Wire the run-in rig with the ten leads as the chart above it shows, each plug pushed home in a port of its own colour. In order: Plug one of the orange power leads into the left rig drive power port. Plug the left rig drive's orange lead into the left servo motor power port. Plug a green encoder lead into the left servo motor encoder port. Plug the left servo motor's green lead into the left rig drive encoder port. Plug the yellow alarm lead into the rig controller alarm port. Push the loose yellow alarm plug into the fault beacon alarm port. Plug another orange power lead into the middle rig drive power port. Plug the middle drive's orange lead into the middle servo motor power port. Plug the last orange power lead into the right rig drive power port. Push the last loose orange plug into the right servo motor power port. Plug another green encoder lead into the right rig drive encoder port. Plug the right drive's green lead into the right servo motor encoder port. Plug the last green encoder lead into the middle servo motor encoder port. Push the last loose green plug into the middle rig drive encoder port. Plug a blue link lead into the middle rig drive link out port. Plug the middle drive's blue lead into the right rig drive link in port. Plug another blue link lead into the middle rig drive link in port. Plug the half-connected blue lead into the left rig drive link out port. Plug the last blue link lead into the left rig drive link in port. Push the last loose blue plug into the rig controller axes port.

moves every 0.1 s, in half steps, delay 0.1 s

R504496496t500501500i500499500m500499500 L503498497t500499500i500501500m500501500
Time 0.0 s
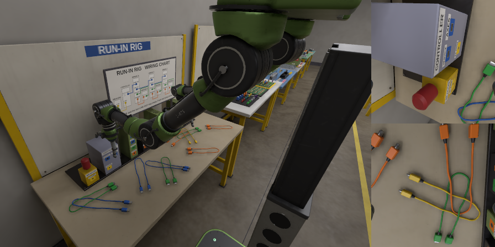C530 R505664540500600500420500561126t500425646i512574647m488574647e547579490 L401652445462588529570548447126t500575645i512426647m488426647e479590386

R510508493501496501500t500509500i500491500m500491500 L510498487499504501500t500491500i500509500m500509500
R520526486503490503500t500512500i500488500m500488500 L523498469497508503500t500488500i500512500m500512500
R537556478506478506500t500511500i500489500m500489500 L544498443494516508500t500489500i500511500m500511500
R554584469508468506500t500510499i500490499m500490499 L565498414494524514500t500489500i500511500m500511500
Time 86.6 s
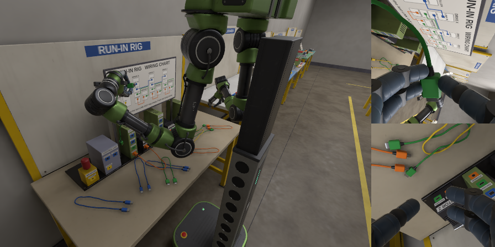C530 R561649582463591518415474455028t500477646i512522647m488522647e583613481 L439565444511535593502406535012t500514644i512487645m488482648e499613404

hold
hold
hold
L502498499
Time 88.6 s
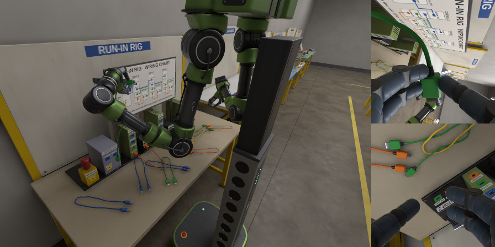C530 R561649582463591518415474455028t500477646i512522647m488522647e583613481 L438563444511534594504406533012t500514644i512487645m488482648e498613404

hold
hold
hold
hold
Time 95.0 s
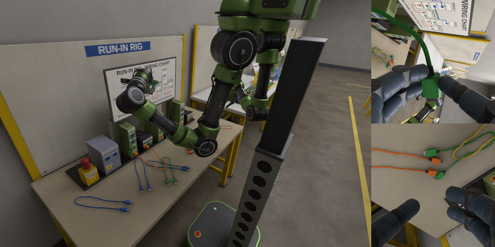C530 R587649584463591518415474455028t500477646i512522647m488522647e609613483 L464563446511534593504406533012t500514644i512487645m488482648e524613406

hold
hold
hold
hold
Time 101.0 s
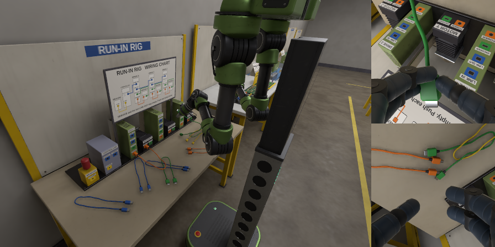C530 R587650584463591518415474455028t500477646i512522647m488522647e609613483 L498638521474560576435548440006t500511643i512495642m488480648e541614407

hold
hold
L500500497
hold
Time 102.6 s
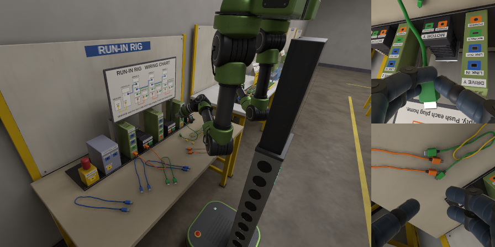C530 R587649584463591518415474455028t500477646i512522647m488522647e609613483 L498646520472571564410504457003t500510642i512496642m488482647e541614407

L503636480421508474500
L502634459426496468500
L497618432437486465500
L487578395455472469500
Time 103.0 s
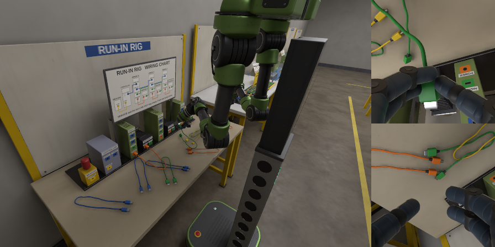C530 R587650585463591518415474455028t500477646i512522647m488522647e609613483 L498668514485594532409500458003t500510643i512496642m488482647e538614419

L478544369469462475500i500501500m500517494
L472532359481456481500
L471538367488458487500
L475542392492464489500
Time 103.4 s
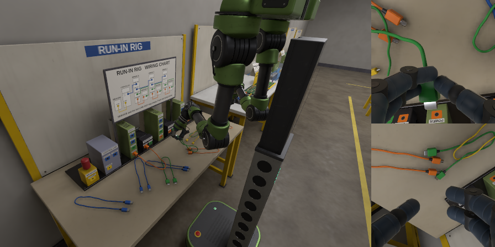C530 R587649584463591518415474455028t500477646i512522647m488522647e609613483 L494675494493598516420504440003t500509642i512496641m488482648e539614414

L480538420494472495500
L487526452496482498500
L495514476497490500500
L498504491
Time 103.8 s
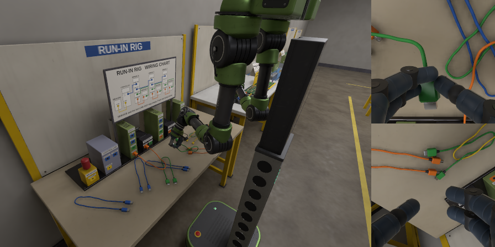C530 R587650584463591518415474455028t500477646i512522647m488522647e609613483 L492680484493599513429504430003t500509642i512496641m488482648e540615410

hold
hold
hold
hold
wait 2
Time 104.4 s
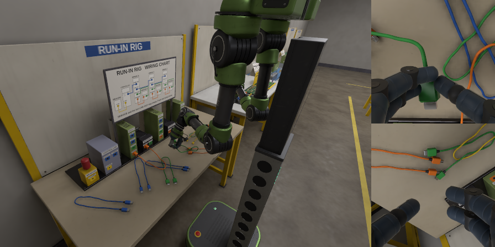C530 R587650584463591518415474455028t500477646i512522647m488522647e609613484 L492680484493599512429504430003t500509643i512496641m488482648e540615410

B504500500
B515501500
B529502499
B539503499
B541503499
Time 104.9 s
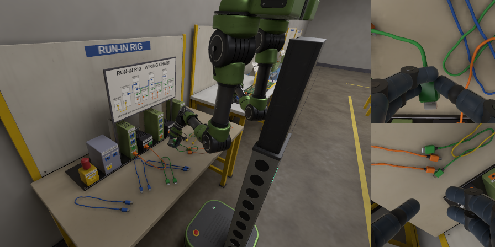C530 R582649587462591519415474455028t500477646i512522647m488522647e601613489 L487680487493599513429504430003t500509643i512496641m488482648e532615415

B533502500
B519501500
hold
hold
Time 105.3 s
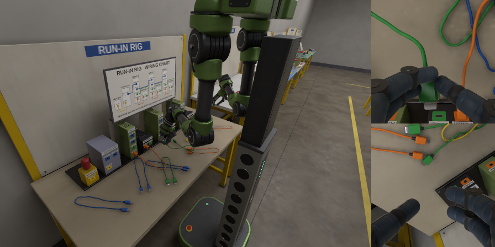C530 R569650596464591518414475455028t500477646i512522647m488522647e593613493 L473681496494599512429504430003t500509643i512496641m488482648e524615420

hold
hold
hold
hold
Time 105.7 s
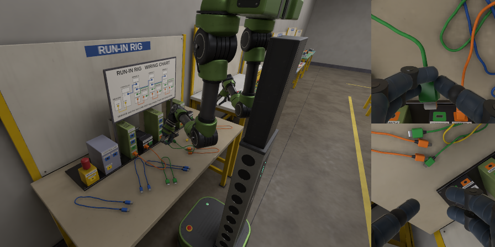C530 R573649593462591519415474455028t500477646i512522647m488522647e593613494 L477680493493599513429504430003t500509643i512496641m488482648e524615420

hold
hold
hold
hold
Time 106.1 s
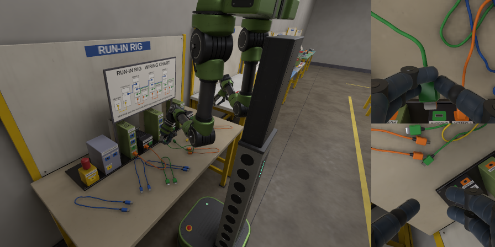C530 R571650595463591518415474455028t500477646i512522647m488522647e593613494 L475681495494599512429504430003t500509643i512496641m488482648e524615420

hold
hold
hold
hold
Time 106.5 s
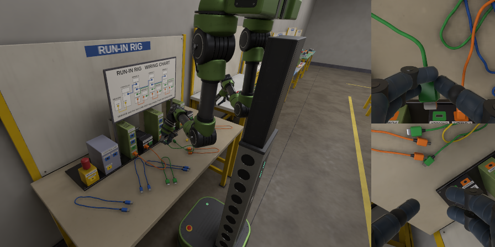C530 R572649594463591518415474455028t500477646i512522647m488522647e593613494 L476680494493599512429504430003t500509643i512496641m488482648e524615420

hold
hold
hold
hold
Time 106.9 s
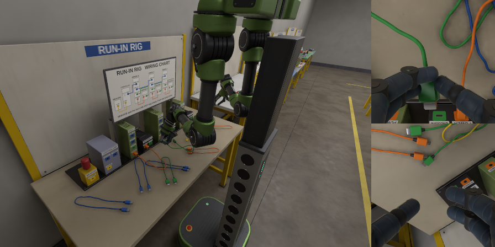C530 R571650594463591518415474455028t500477646i512522647m488522647e593613494 L476680494493599512429504430003t500509643i512496641m488482648e524615420

hold
hold
hold
hold
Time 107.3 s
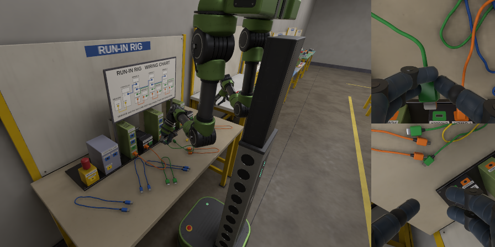C530 R571650595463591518415474455028t500477646i512522647m488522647e593613494 L476680494493599512429504430003t500509643i512496641m488482648e524615420

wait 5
L486502511
L470512523
L451538539
L440568547
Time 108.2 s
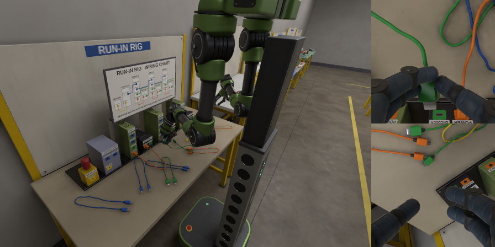C530 R571649594463591518415474455028t500477646i512522647m488522647e593613494 L473681496494599512429504430003t500509643i512496641m488482648e522614424

L432586553
L428586554
L433562550
L441534541
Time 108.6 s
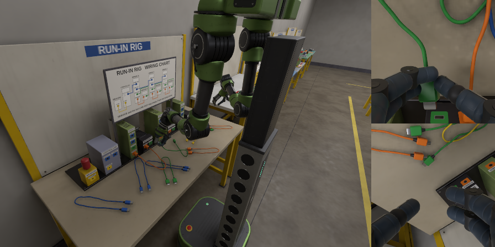C530 R571650595463591518415474455028t500477646i512522647m488522647e593613494 L463694505494599512429504430003t500509643i512496641m488482648e515612438

L462512526
L480502513
hold
hold
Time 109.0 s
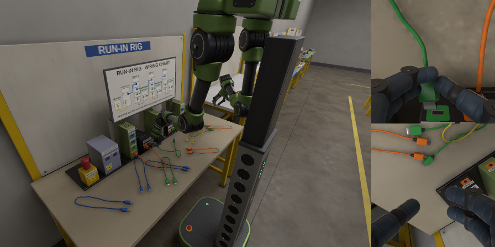C530 R571650595463591518415474455028t500477646i512522647m488522647e593613494 L457697509494599512429504430003t500509643i512497641m488482648e511611444

hold
hold
hold
hold
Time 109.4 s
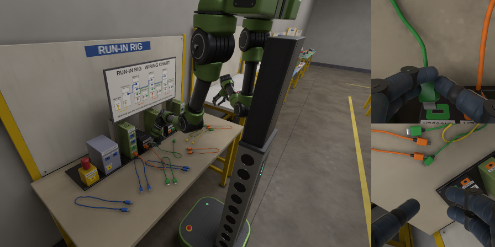C530 R571650595463591518415474455028t500477646i512522647m488522647e593613494 L456697510494599512429504430003t500509643i512496641m488482648e511611444

hold
hold
hold
hold
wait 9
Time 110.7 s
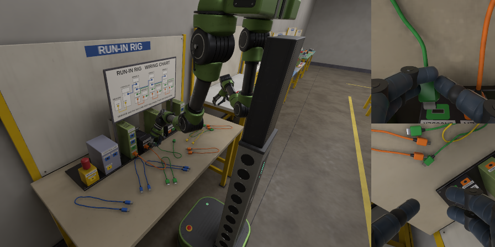C530 R571650595463591518415474455028t500477646i512522647m488522647e593613494 L456697509493599512429504430003t500509643i512497641m488482648e511611444

hold
hold
hold
hold
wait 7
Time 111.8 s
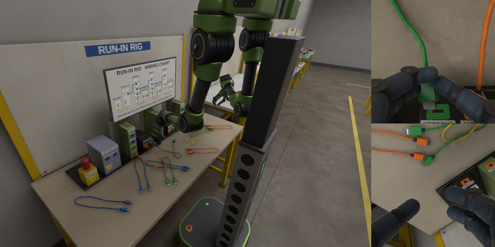C530 R571650595463591518415474455028t500477646i512522647m488522647e593613494 L456697509493599512429504430003t500509643i512497641m488481648e511611444

Lt500490496i500501500m500519493
hold
hold
hold
hold
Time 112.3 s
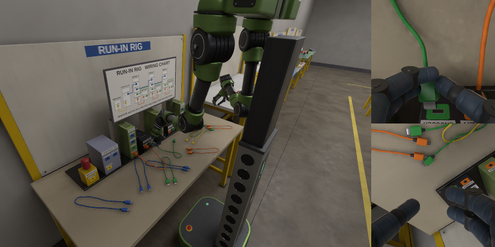C530 R571650595463591518415474455028t500477646i512522647m488522647e593613494 L456697509493599512429504430003t500510643i512497641m488482648e511611444

hold
hold
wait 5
L513488490500494500500
L528478481498490501500
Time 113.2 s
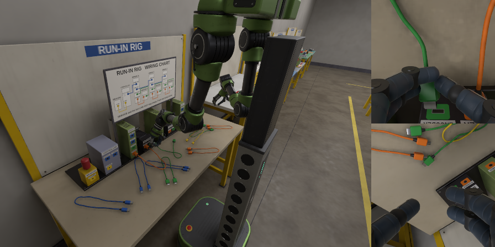C530 R571650595463591518415474455028t500477646i512522647m488522647e593613494 L457697509493599512429504429003t500510643i512498641m488481648e512611444

L547482470497482502500
L557498463494480502500
L557530463494480502500
L547554470494482502500t500488495i500499501m500520492
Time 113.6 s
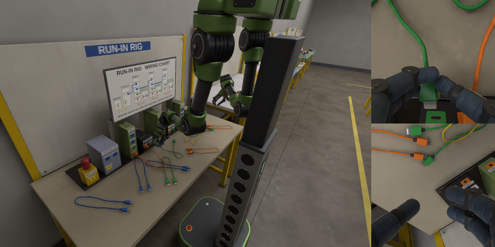C530 R571649594463591518415474455028t500477646i512522647m488522647e593613494 L464696505491599509436502423004t500510643i512497641m488481648e515612439

L532566479
L517562490t500491496m500516495
L508542494t500497499m500506499
Lt500501500i500500499m500499500
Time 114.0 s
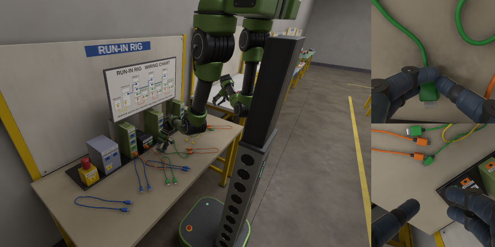C530 R571650595463591518415474455028t500477646i512522647m488522647e593613494 L468705502490599507440500420005t500511644i512497642m488480649e515612442

Lt500502500i500498500m500498500
Lt500502499i500496500m500497499
Lt500503499i500495501m500497499
Lt500506501i500487504m500499499
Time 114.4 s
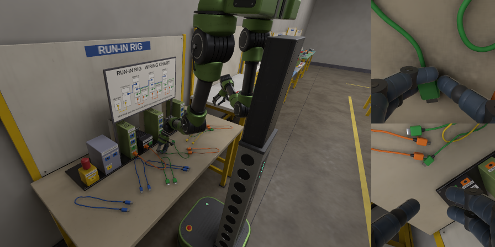C530 R571649594463591518415474455028t500477646i512522647m488522647e593613494 L468706502490599507440500420011t500514643i512495641m488476648e515612442

Lt500506502i500483506m500501499
Lt500505501i500481506m500503498
Lt500503501i500481506m500505498
Li500480506m500507498
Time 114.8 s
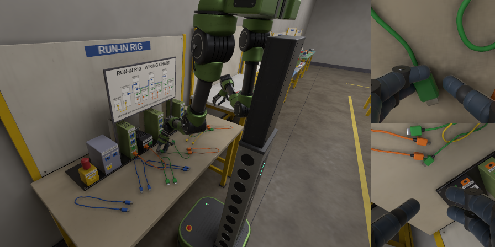C530 R571650594463591518415474455028t500477646i512522647m488522647e593613494 L468706502490599507440500420023t500520645i512487643m488474648e515612442

Li500480506m500508498
Lt500501500i500481505m500509497
Li500480505m500510497
Li500479505m500511497
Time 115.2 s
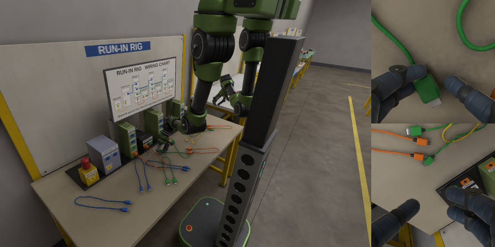C530 R571650594463591518415474455028t500477646i512522647m488522647e593613494 L468706502490599507440500420025t500521645i512483645m488475647e515612442

Li500480504m500511497
hold
L500502497t500497500i500498501m500505499
L500486497t500492497i500506498m500506498
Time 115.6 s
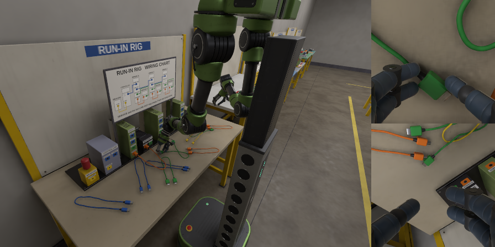C530 R571650595463591518415474455028t500477646i512522647m488522647e593613494 L468706502490599507440500420027t500521645i512478647m488477646e515612442

L500466497t500488496i500511497m500510497
L500448497m500509498
L500440497t500506502i500497501m500499501
L502452496m500495502
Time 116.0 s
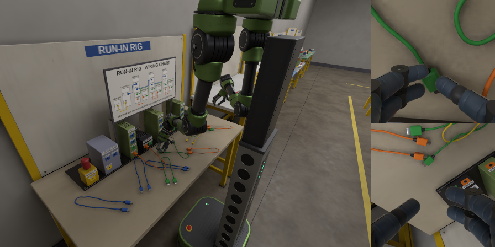C530 R571650595463591518415474455028t500477646i512522647m488522647e593613494 L468700502490599507440500420010t500512642i512486645m488484645e516612439

Lt500509503
hold
hold
hold
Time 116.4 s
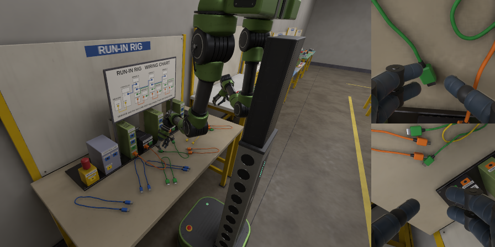C530 R571650594463591518415474455028t500477646i512522647m488522647e593613494 L468696502490599507440500420023t500521645i512480646m488480646e517613437

hold
L498500504500488500500t500503500i500497500m500497500
L496498508500476500500t500504500i500496500
L495498514500460500500
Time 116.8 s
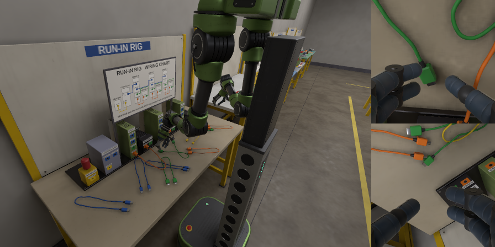C530 R571649594463591518415474455028t500477646i512522647m488522647e593613494 L468696502490599507444500417028t500523645i512478646m488478646e516612439

L493498518500450500500
L493502518500446500500
L492504519500446500500
L494514512500456500500
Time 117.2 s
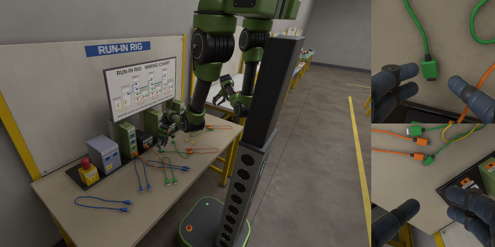C530 R571650595463591518415474455028t500477646i512522647m488522647e593613494 L467697505488599504468500405031t500525645i512476646m488477646e512610447

L496524508500468500500
L500534503
L500540500
L500542500
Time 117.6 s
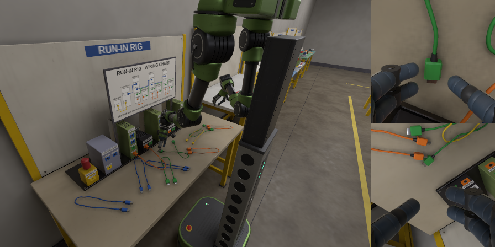C530 R571650595463591518415474455028t500477646i512522647m488522647e593613494 L466701507488599502482500402031t500525645i512476646m488477646e509608453

L499540498t500496500i500504500m500503500
L500528500t500495500m500504500
L500516497i500504500
Lt500495500i500504500m500504500
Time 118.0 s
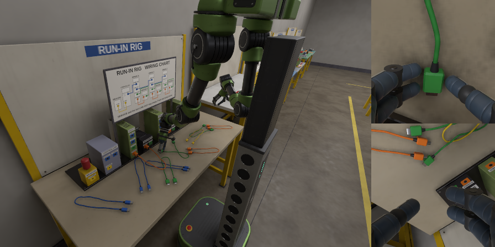C530 R571650595463591518415474455028t500477646i512522647m488522647e593613494 L466707507488599502482500402023t500521645i512480646m488480646e507606457

Lt500495500i500504500m500504500
L502502496t500495500i500504500m500504500
Lt500499500i500499500m500499500
Lt500494497i500504498m500504498
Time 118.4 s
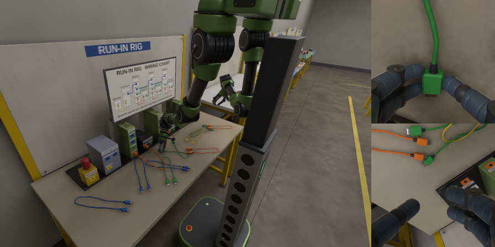C530 R572650595463591518415474455028t500477646i512522647m488522647e593613494 L466707507488599502482500402019t500518646i512481646m488482647e507606457

Lt500487495i500509497m500510497
L502498496t500483493i500513496m500514496
L504484495t500485493i500513496m500513495
L508468494i500513496m500514495
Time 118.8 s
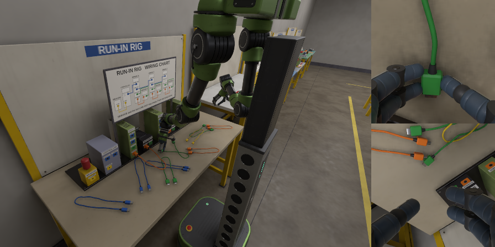C530 R571650595463591518415474455028t500477646i512522647m488522647e593613494 L466707507488599502482500402016t500516645i512482646m488482646e508606456

L508452494
L508446491500502500500t500486494
L506444491500516500500
L500448490502534499500
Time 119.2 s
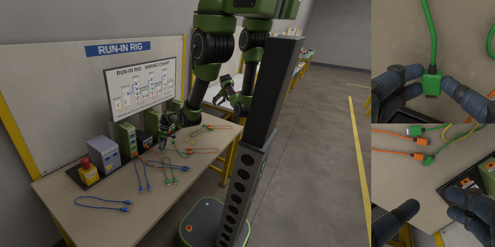C530 R571650595463591518415474455028t500477646i512522647m488522647e593613494 L467699506488599502480500402016t500516644i512482646m488482646e511609450

L492458489503556500500
L480470493503570500500
L465494503501566502500
L450514517501550502500
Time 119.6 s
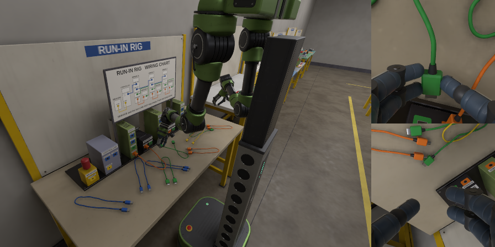C530 R571650594463591518415474455028t500477646i512522647m488522647e593613494 L465694505490599507450501413016t500516644i512482646m488483646e514611442

L447522527500530503500
L450518530
L467508522501506502500
hold
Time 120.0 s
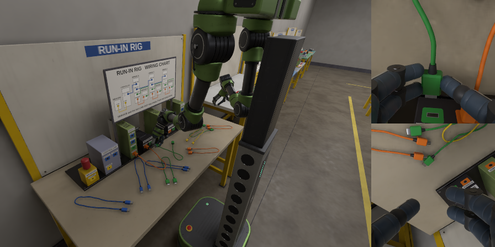C530 R571650595463591518415474455028t500477646i512522647m488522647e593613494 L457697510490599508439501420016t500516644i512482646m488483646e510609448

L494498502
hold
hold
hold
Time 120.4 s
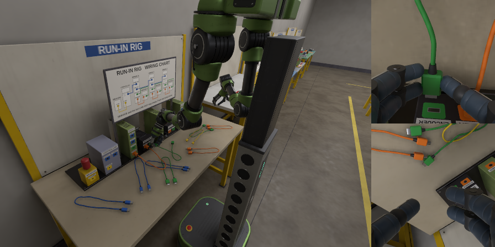C530 R572649594463591518415474455028t500477646i512522647m488522647e593613494 L456697510490599509439501421016t500516644i512482646m488483646e510609448

L490500500504502499500
L483502500507504500500
L477502502509504498500
L476502505508504497500
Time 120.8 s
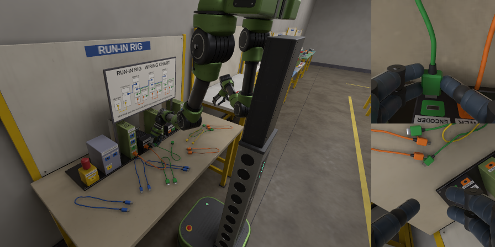C530 R571650595463591518415474455028t500477646i512522647m488522647e593613494 L454697511491599512438503421016t500516644i512482646m488483646e509609448

L478500507
L482500509
L484498509
L487498510
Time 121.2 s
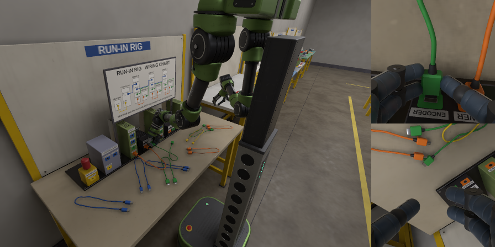C530 R571650594463591518415474455028t500477646i512522647m488522647e593613494 L451697512492599514437506422016t500516644i512482646m488483646e507608449

L488498507
L488498507
L489498506t500487495i500514495
hold
